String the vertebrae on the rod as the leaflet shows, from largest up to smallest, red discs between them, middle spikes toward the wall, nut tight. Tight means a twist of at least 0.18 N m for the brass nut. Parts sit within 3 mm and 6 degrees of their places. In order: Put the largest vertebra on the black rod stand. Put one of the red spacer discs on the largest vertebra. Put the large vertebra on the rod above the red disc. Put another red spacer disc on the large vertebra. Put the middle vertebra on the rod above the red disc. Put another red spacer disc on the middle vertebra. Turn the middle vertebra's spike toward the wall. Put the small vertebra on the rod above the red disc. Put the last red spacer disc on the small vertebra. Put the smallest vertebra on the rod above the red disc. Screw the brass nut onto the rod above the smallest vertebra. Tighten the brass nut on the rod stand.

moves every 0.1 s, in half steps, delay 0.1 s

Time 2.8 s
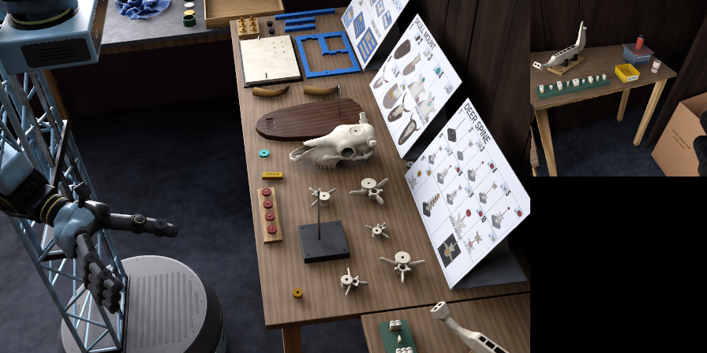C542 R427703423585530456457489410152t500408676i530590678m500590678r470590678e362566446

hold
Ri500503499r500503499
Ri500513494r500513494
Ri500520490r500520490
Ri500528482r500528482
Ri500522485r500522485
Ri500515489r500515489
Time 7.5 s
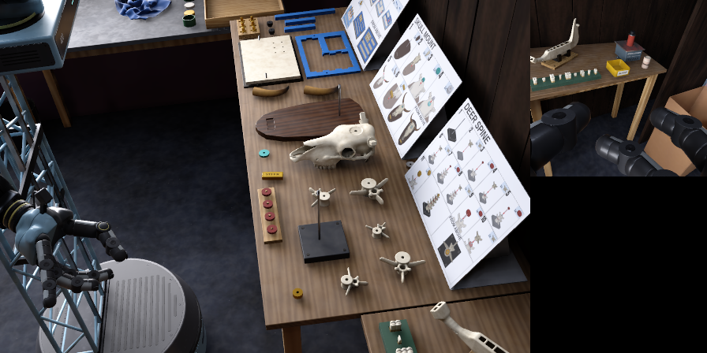C542 R411702419584529454456488411056t500461676i530624657m500541678r470488670e345566444

R541490493497504499500r500497496
R547488492497506499500r500497496
R553486492497506499500r500497496e523496503
R558486494497506499500r500497495e526498504
R561484495497506497500r500497495e530498504
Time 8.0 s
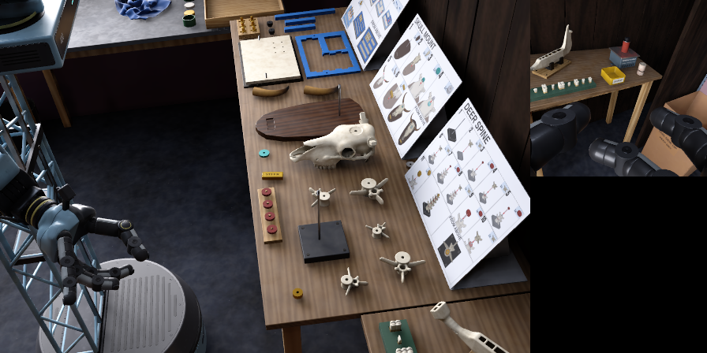C542 R424699417582527450452487413056t500461676i530624657m500541678r470483664e351565445

R566482497497508497500r500498495e537498505
R572480501497508499500r500498495e538496507
R576480504497510499500r500498495e541494508
R578480507499510498500r500497495e543496509
R582478512499510498500r500497495e546494510
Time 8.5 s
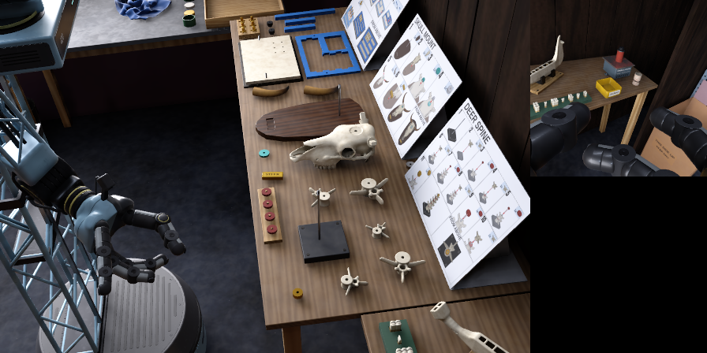C542 R440695416579524444446486417056t500461676i530624657m500541678r470479657e359564446

R584476517500510500500r500498494e547492512
R586476526502510499500r500498495e550492515
R588478531504508498500r500498495e551492517
R587478534503508501500r500498495e552494519
R587476538503510501500r500499495e550492519
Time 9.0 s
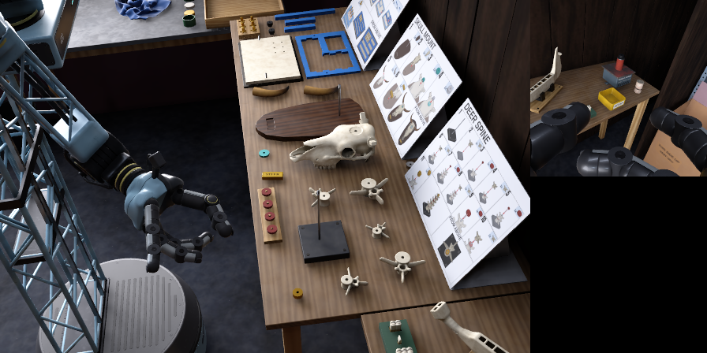C542 R462689422575525439440488421056t500461676i530624657m500541678r470476649e371563449

R587474544505510502500r500499495e551490521
R585476548506510504500r500499495e552490523
R584474551504508505500r500499495e551490526
R583476553504508505500r500499494e551492526
R583474553505508507500r500499494e549492527
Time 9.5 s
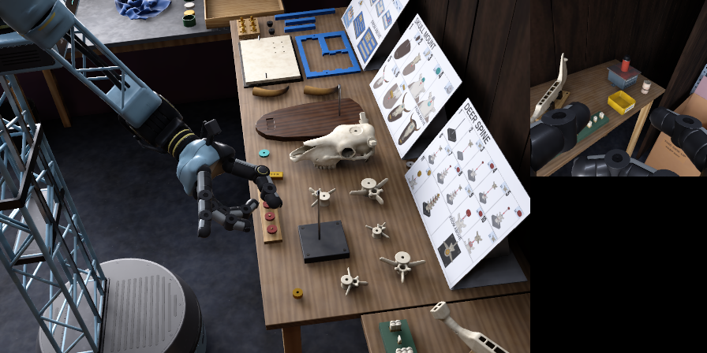C542 R486682434568530433433489426056t500461676i530624657m500541678r470474640e387560456

R580472557504508509500r500499494e547490527
R578472557505508511500r500500494e545492528
R575472561505506511500r500500495e543490529
R572472564507506512500r500500495e542490530
R569472568507504512500r500500495e540490531
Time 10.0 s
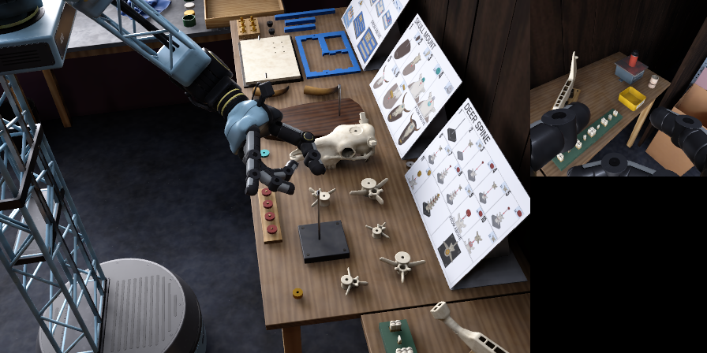C542 R506676449561539431430486430056t500461676i530624657m500541678r470473631e399558463

R567470573508504514500r500500495e540492531
R565470578510502513500r500500495e538492531
R561470584511500515500r500501495e535492530
R557470589513498514500r500501495e533492531
R555470594513496514500r500501495e534492533
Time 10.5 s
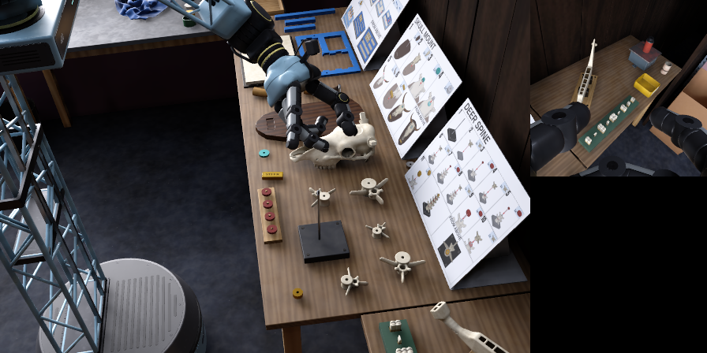C542 R521669468555550433431483430056t500461676i530624657m500541678r470474624e407557470

R552468597515494513500r500501496e531492530
R548468603515492515500e528494529
R542468606515492515500e529494531
R539466608517490514500e526494530
R535466609516488512500e523492527
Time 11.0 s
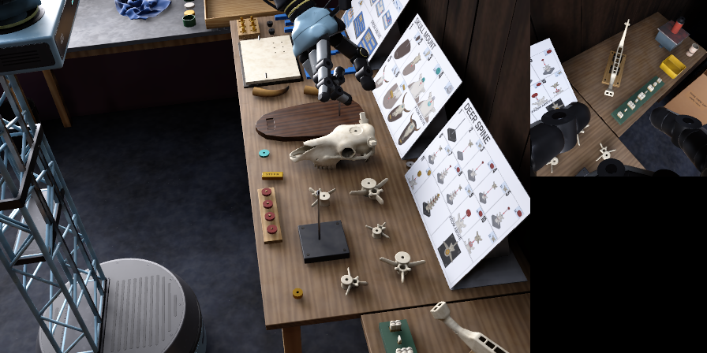C542 R533661494551565444437484424056t500461676i530624657m500541678r470475619e415555478

R532464606516486512500e522494525
R527464606516486512500e520494526
R524464603516486511500e519496524
R520464600515484509500e517496523
R515466594513484510500e515496520
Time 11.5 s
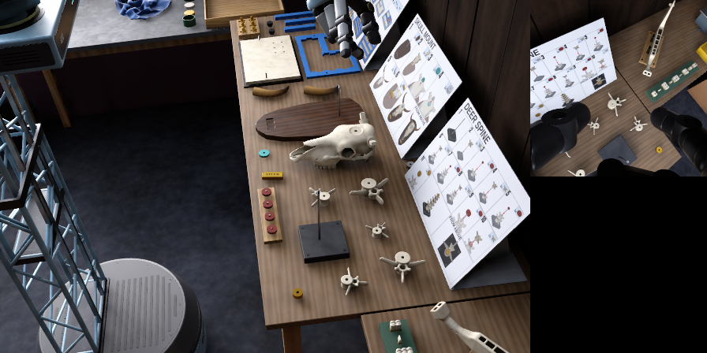C542 R540653522549577460448489416056t500461676i530624657m500541678r470475619e421553485

R512466587513486510500
R509468584512486508500
R507470576511486506500
R504472568511488506500
R503476556511490504500
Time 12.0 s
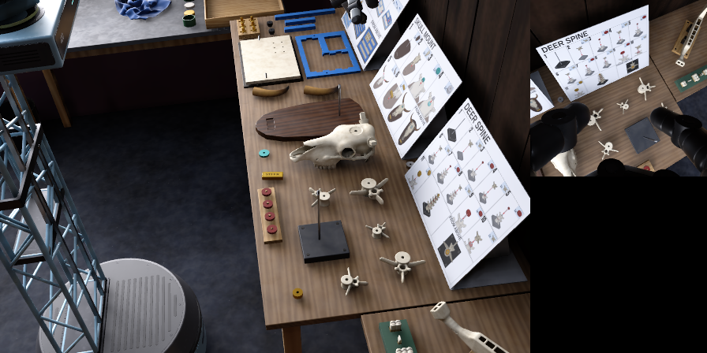C542 R543644544548584474459495409056t500461676i530624657m500541678r470475619e425552490

R503480547508492503500
R502484539506492504500
R500486530505494502500
R500492520504496500500
R500496509
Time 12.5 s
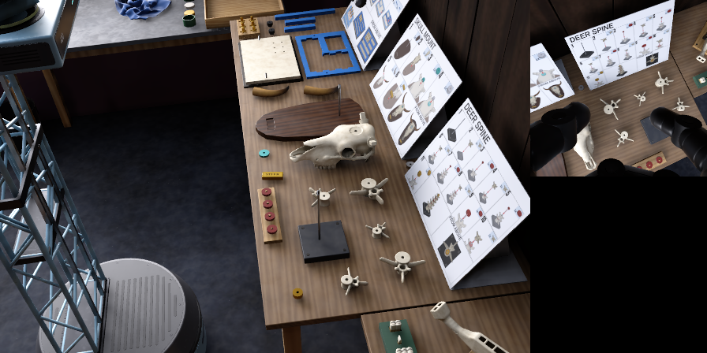C542 R544640555547586482465500406056t500461676i530624657m500541678r470475619e426552493

hold
hold
hold
R500504500e500504500
R500512500e500512500
R500520500e500520500
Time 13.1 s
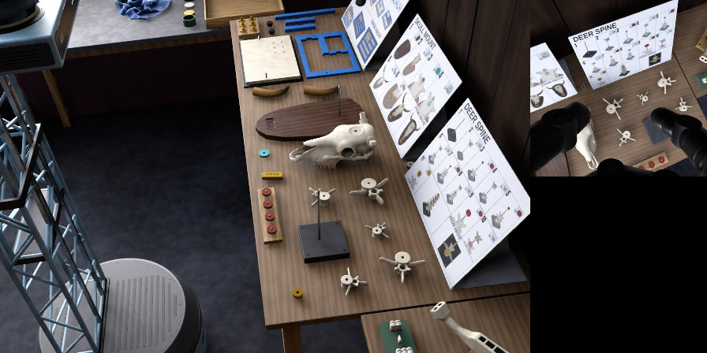C542 R544640556547586483466500406056t500461676i530624657m500541678r470475619e426552493

R500526500e498526501
R499532498e498532501
R500538500e500540500
R500544500e502544499
R500552500e503546501
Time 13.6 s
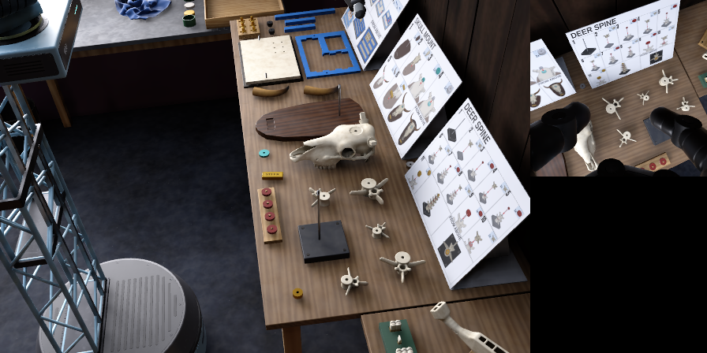C542 R544647555547586483466500406056t500461676i530624657m500541678r470475619e426559493

R498552501e503546501
R498548501e503546501
R500542500e500544500
R500544500e500544500
R500542500e500542500
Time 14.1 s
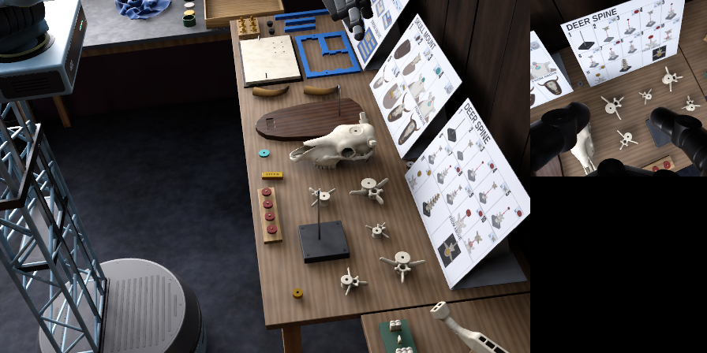C542 R544661555547586483466500406056t500461676i530624657m500541678r470475619e427573493

R500542500e500542500
R500542500e500542500
R498542501e500542500
R498540501e500542500
R500540500e500542500
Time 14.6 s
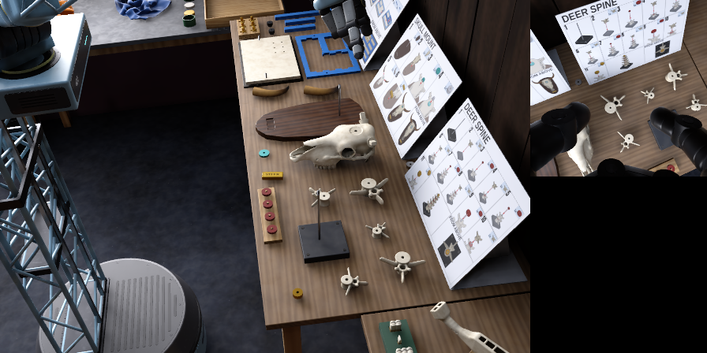C542 R544672556547586483466500406056t500461676i530624657m500541678r470475619e427584493

R500540500e500542500
R500544500e501542502
R500544500e500542500
R500542500e500542500
R500540500e500542500
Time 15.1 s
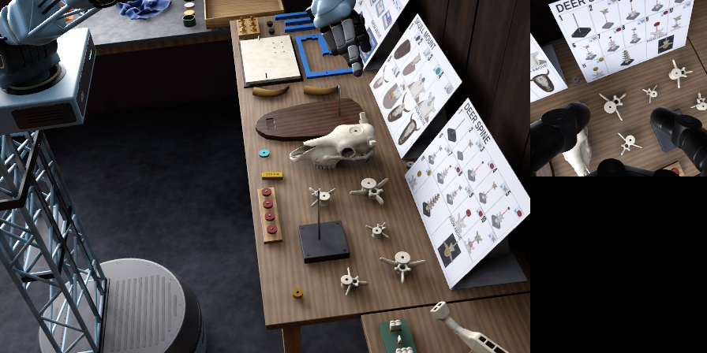C542 R544682555547586483466500406056t500461676i530624657m500541678r470475619e427593493

R500540500e500542500
R500540500e500542500
R500542500e500542500
R498542501e500542500
R498540501e500542500
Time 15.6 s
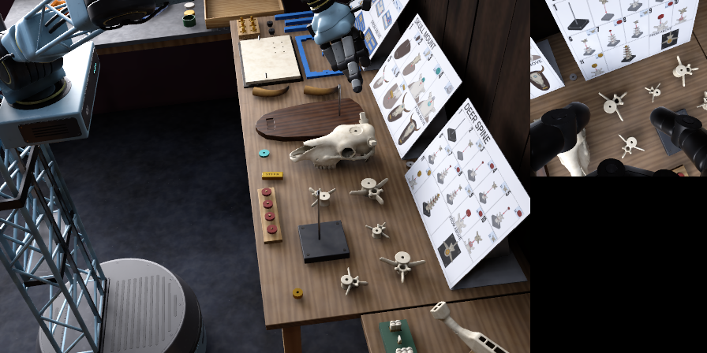C542 R544693555547586483466500406056t500461676i530624657m500541678r470475619e427604493

R500542500e500542500
R499542498e500542500
R500542500e500542500
R500542500e500542500
R500540500e501542502
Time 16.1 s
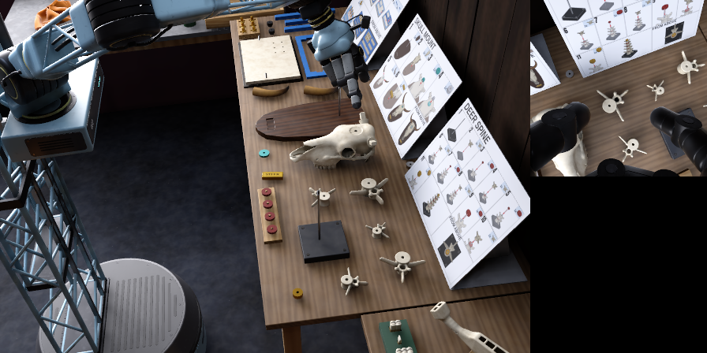C542 R544704555547586483466500406056t500461676i530624657m500541678r470475619e427615493

R500542500e500542500
R500542500e500542500
R500542500e500542500
R500542500e500542500
R498540501e500542500
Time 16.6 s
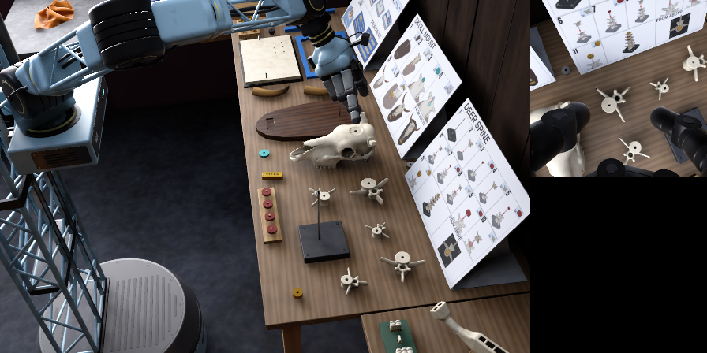C542 R544716555547586483466500406056t500461676i530624657m500541678r470475619e427628493

R498540501e500542500
R500540500e501542502
R500544500e501542502
R500544500e501544502
R500540500e500544500
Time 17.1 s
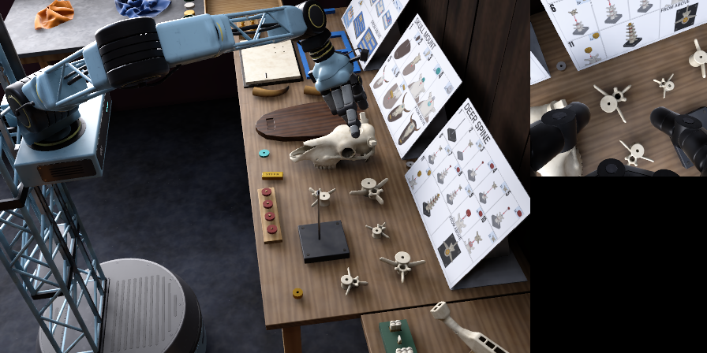C542 R544726555547586483466500406056t500461676i530624657m500541678r470475619e427639493

R500534500e498542501
R500528500e498536501
R500520500e498526501
R500512500
hold
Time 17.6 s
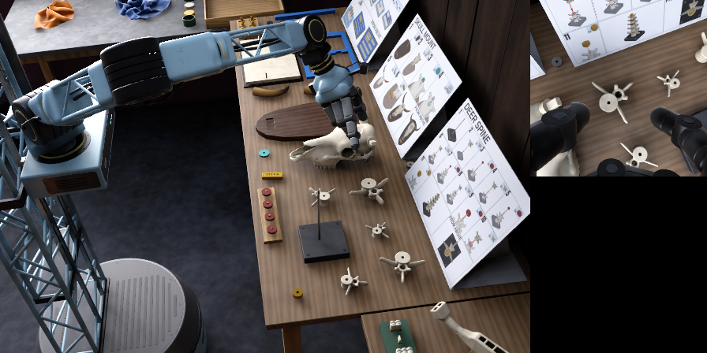C542 R544734555547586483466500406056t500461676i530624657m500541678r470475619e426646493

hold
hold
R500502500
hold
R500504500
R505522502501500502500
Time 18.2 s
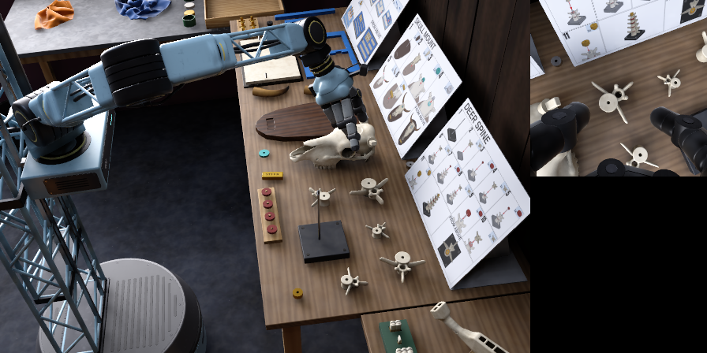C542 R544734555547586483466500406056t500461676i530624657m500541678r470475619e426646493

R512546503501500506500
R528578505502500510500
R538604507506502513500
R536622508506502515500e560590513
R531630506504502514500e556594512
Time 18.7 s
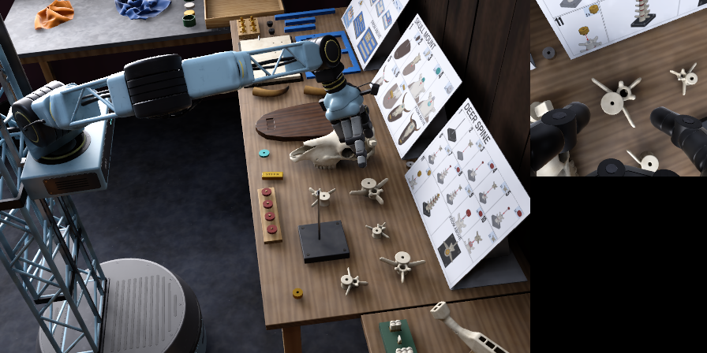C542 R550752557540590485465500406056t500461676i530625657m500541678r470475619e434656495

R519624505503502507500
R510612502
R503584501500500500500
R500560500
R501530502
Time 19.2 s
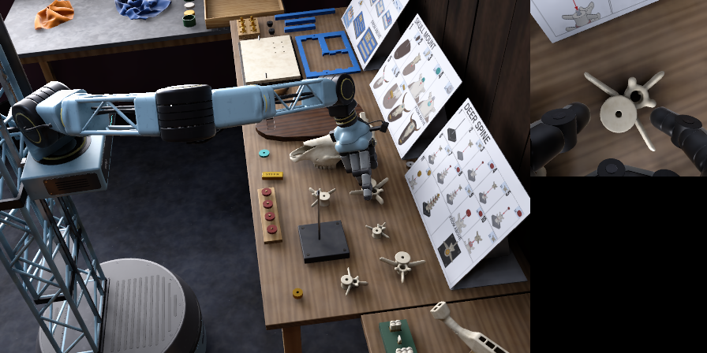C542 R553780557534593486464499407056t500461676i530625657m500541678r470475619e445675497

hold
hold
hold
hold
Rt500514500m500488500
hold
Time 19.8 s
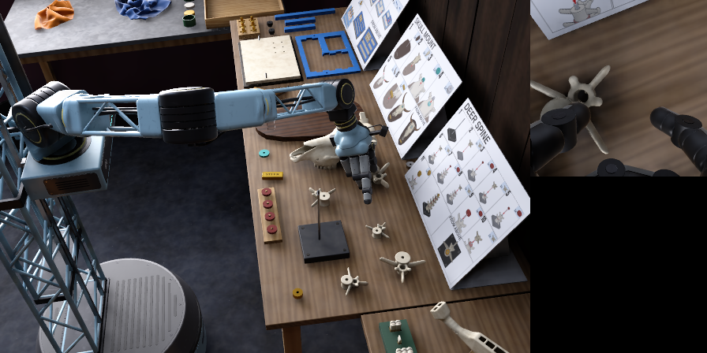C542 R553783558535593486464499407056t500461676i530625657m500541678r470475619e446677498

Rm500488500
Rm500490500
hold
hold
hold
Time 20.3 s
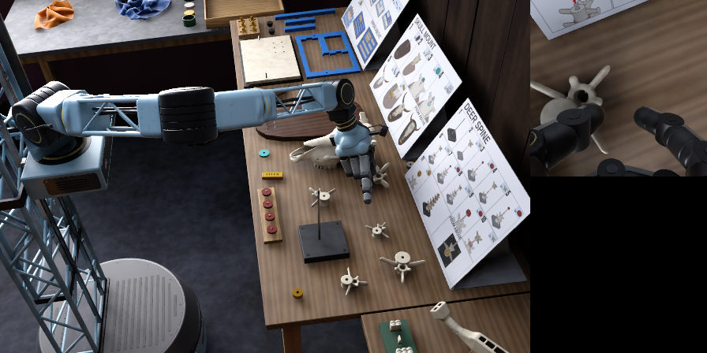C542 R553783558535593486464499407026t500475676i530625657m500524679r470475619e446677498

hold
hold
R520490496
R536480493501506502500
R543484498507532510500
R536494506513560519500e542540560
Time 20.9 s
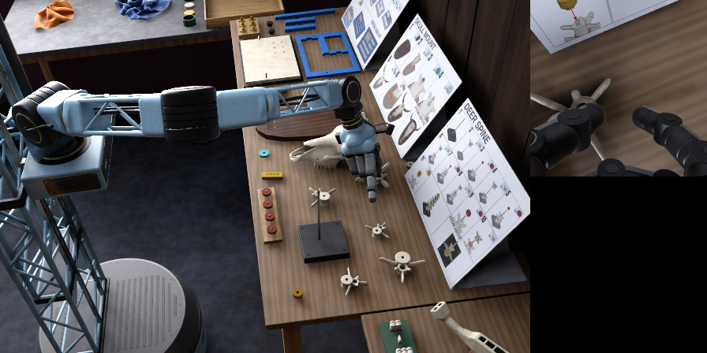C542 R558780557533593486461500408025t500475676i530625657m500523678r470475619e447677499

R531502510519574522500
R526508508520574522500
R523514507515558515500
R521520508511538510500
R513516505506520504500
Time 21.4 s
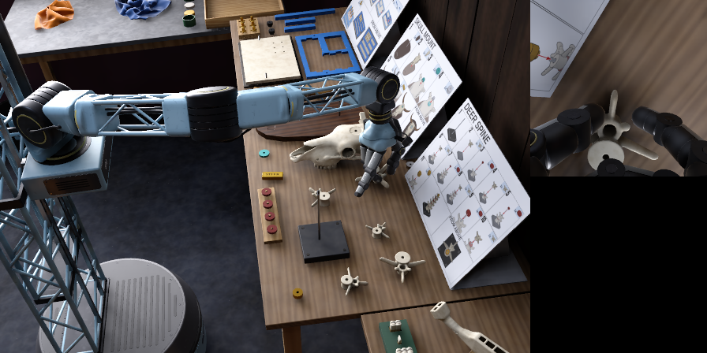C542 R565783559507599489416500446025t500475676i530625657m500523678r470475619e458691516

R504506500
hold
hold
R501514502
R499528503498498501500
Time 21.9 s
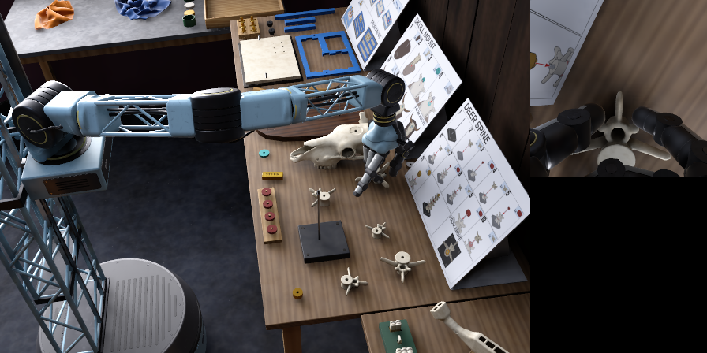C542 R565785559507599490414501449025t500475676i530625657m500523678r470475619e459692517

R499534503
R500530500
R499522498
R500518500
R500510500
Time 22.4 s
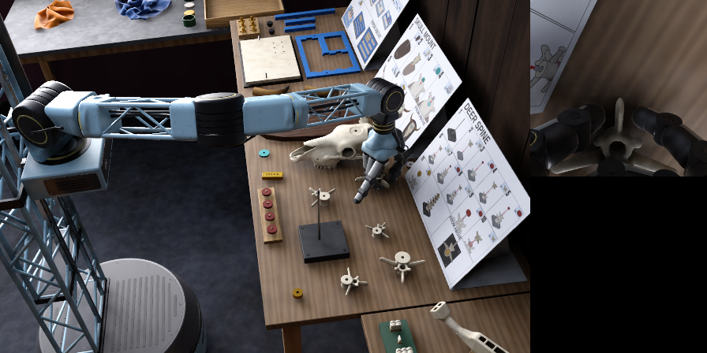C542 R565791559506599489414500448025t500475676i530625657m500523678r470475619e459695518

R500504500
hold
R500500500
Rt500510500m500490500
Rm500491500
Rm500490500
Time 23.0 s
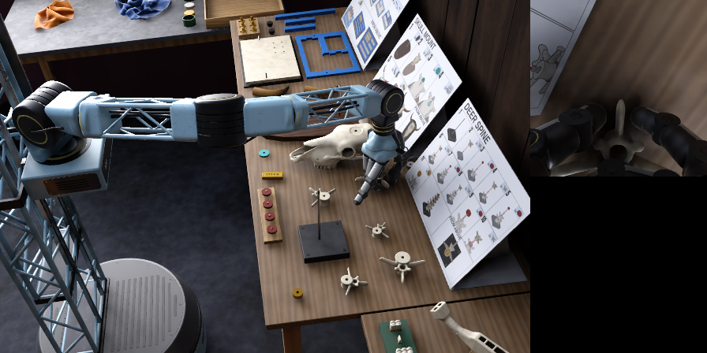C542 R565792559506599489414500448018t500478676i530625657m500519679r470475619e459696518

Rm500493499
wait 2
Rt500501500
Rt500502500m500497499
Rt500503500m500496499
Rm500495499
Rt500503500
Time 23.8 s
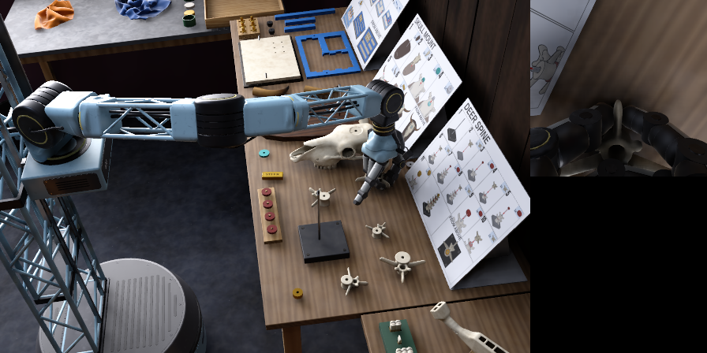C542 R565792559506599489414500448003t500485676i530625657m500511678r470475619e459696518

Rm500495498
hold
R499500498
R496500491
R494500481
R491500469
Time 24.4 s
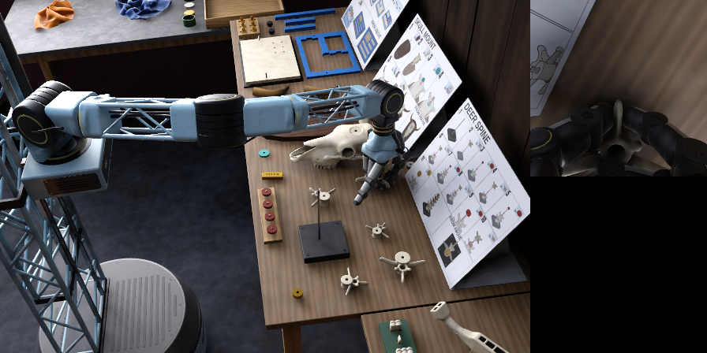C542 R565792558506599489414500448002t500485677i530625657m500511678r470475619e459696516

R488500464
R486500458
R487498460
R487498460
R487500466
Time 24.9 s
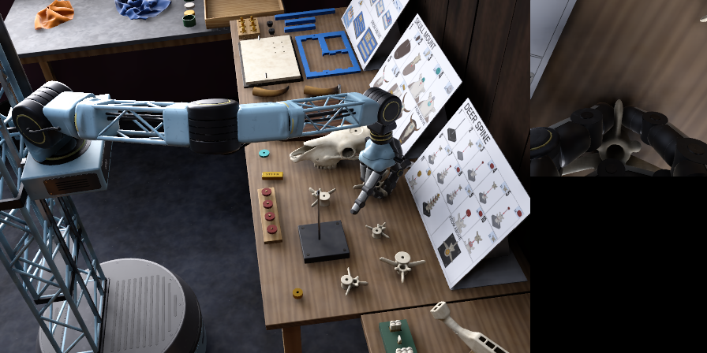C542 R562792550506599489414500448002t500485677i530625657m500511678r470475619e456694510

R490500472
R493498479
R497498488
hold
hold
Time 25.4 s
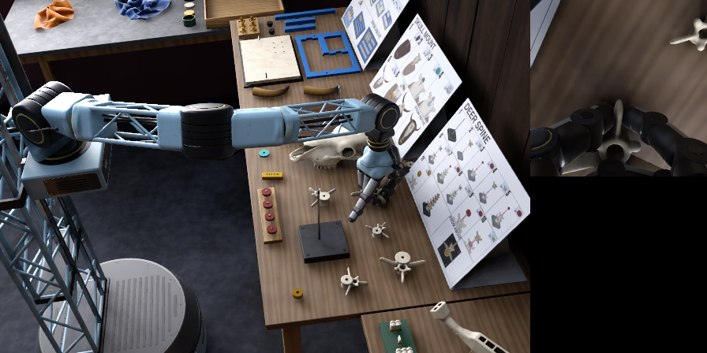C542 R560792543506599489414500448002t500485677i530625657m500511678r470475619e453693504

hold
Rt500487500m500509500
Rt500487498m500508499
Rt500490496m500508499
Rt500485498m500509499
Rt500484500m500510500
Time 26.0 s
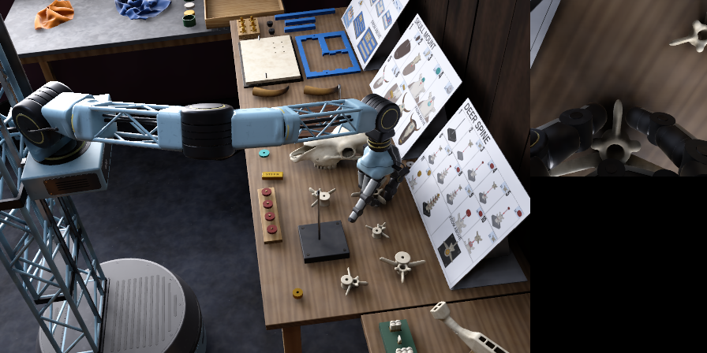C542 R560792543506599489414500448019t500475675i530625657m500518678r470475619e453693504

Rt500487502m500512501
Rm500513501
Rt500498501m500513501
Rm500511500
hold
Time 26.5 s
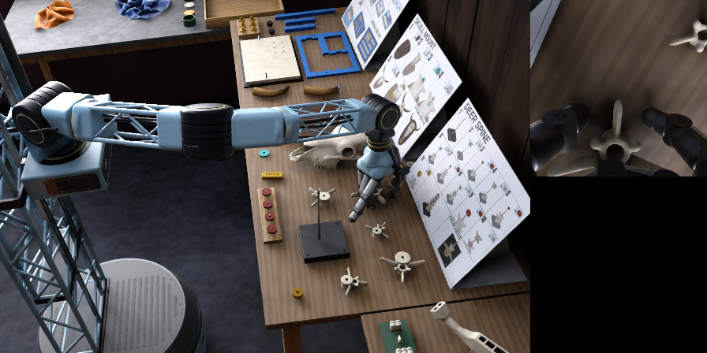C542 R560792543506599489414500448049t500461676i530625657m500534678r470475619e453693504

hold
Rm500501500
R500496500
R498478501
R496458502499498498500
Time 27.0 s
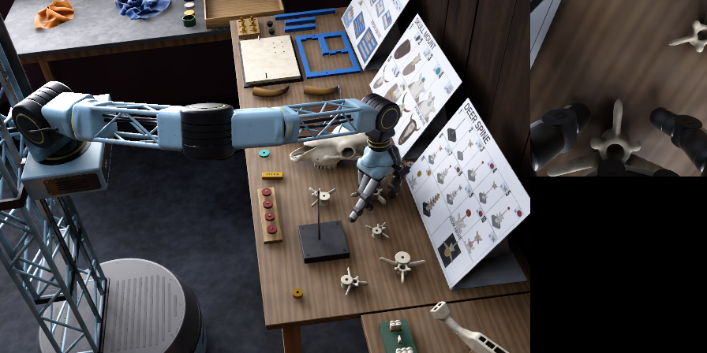C542 R560792543506599489414500448056t500461676i530625657m500541678r470475619e453693504

R490446513494480496500
R485448524490460491500
R478462534486442489500
R474478531485432485500e469458465
R473492532485428480500e465468454
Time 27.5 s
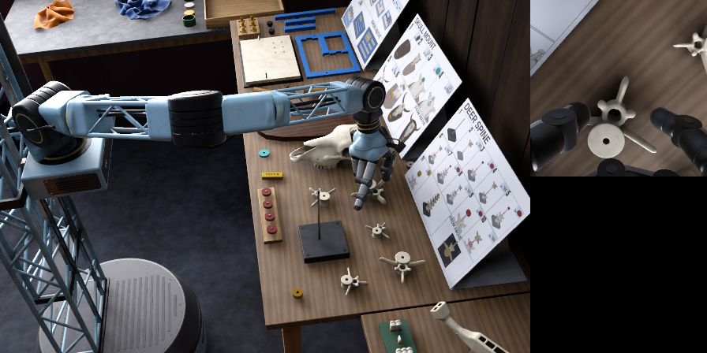C542 R557780548517597485435500424056t500461676i530625657m500541678r470475619e450682502

R474496535488432479500
R476506535495448485500
R482516528499468492500
R489516516500486496500
hold
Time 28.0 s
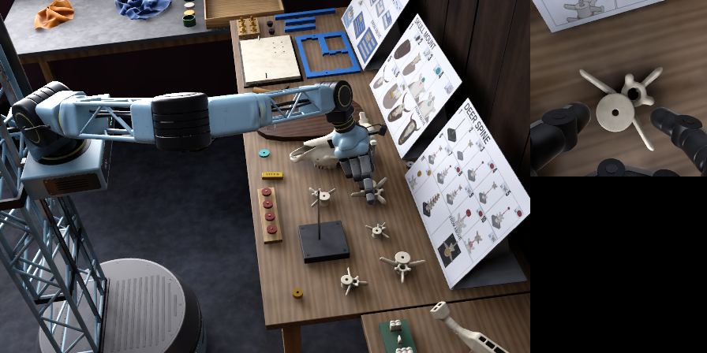C542 R552781556536593490475500403056t500461676i530625657m500541678r470475619e443677493

hold
hold
R500520500
R499536503501502502500
R499544503
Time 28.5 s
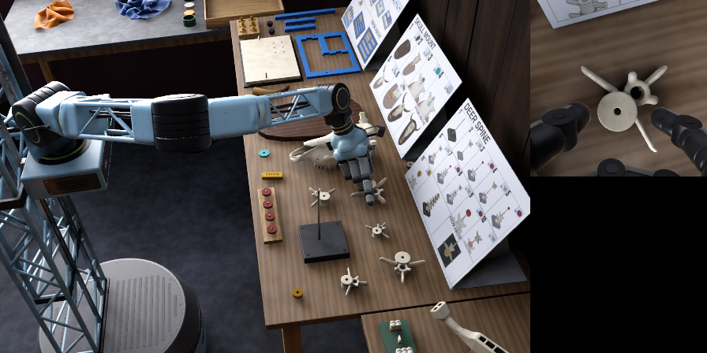C542 R551784556537593491475500403056t500461676i530625657m500541678r470475619e443677492

R500538500
R501530497
R506522499
R506512499
hold
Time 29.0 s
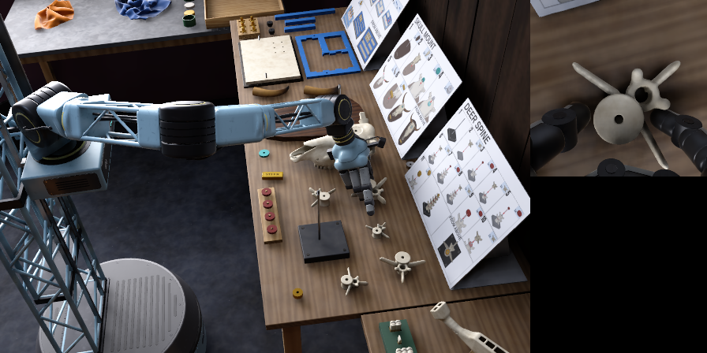C542 R552792556536593491475500403056t500461676i530625657m500541678r470475619e445683493

hold
hold
Rt500508500m500488500
Ri500502498
hold
Rm500494500
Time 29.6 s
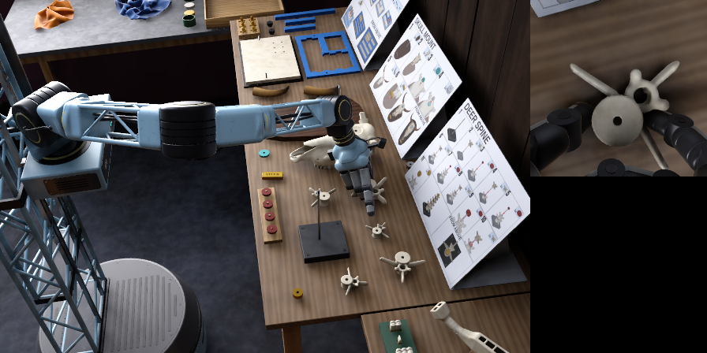C542 R552792556536593491475500403042t500467676i530625657m500532678r470475619e445683494

Rt500505499m500492499
Rt500507499m500489498
Rt500509498m500487497
Rt500511498m500486497
Rt500512498m500484496
Rt500513497m500483495
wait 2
R499476498
R496450495500498500500e487476490
R482422479500488500500e465462465
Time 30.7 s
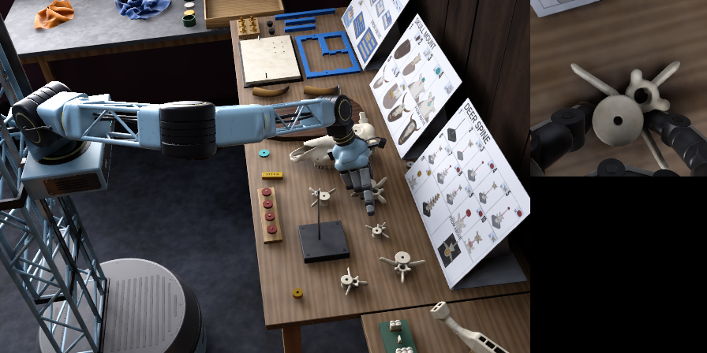C542 R552791556536593491475500403039t500469677i530625657m500531679r470475619e445682493

R467410460500476500500
R456402441501464502500
R450400437501456502500
R447400436501450502500
R444400437501448502500e405480418
